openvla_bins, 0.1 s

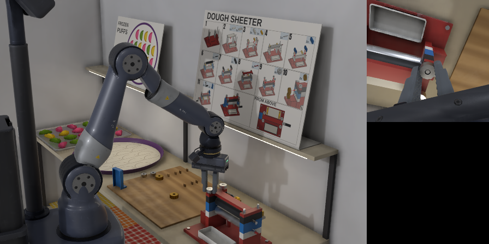R 87 218 1641, 1 95 32, -92 -12 37, 22. Base. Camera 1669, 0 -95 -31

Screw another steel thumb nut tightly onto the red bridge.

128 128 128 128 128 128 75 128 128 128
